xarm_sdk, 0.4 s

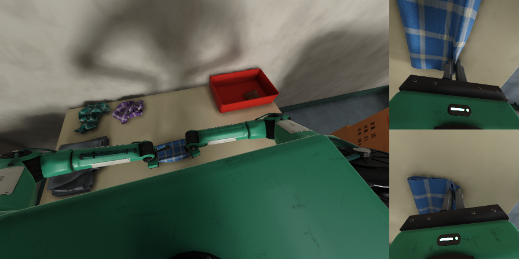R 398 -70 15, 5 3 -100, -97 -23 -5, 8. L 393 146 16, 4 0 -100, -100 0 -4, 8. Base. Head -14 60. Camera 118 -16 800, 48 -12 -87, -25 -97 0
right.set_servo_cartesian([398.0, -70.2, 15.3, -176.9, 0.7, -76.9])
right.set_gripper_position(59)
left.set_servo_cartesian([392.5, 146.4, 16.5, -177.4, -0.1, -90.2])
left.set_gripper_position(64)
base.move(0.0, 0.0, 0.0)
head.move(-14.2, 60.1)

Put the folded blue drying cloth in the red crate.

right.set_servo_cartesian([400.4, -69.9, 17.9, -176.9, 0.7, -76.9])
right.set_gripper_position(64)
left.set_servo_cartesian([394.9, 147.2, 16.3, -177.5, 0.0, -90.1])
left.set_gripper_position(31)
